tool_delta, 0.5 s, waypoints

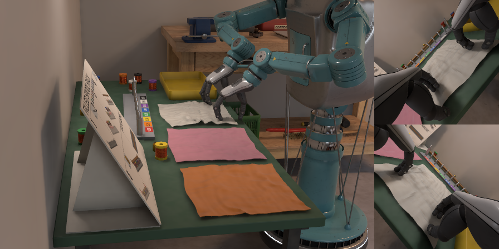R 118 514 1686, 0 100 0, -95 0 -31, 25, tips 16 30 122, 21 68 124, 4 71 124. L 160 514 1519, 0 100 0, 100 0 4, 52, tips 16 -14 124, 21 -81 125, 4 -79 126. Base. Camera 535, 1 34 94, 100 -3 0

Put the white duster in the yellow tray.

R493557484500500499529t499483502i501513502m500510501 L495438484500500499503t500502500i500499500m500498500 B500500500
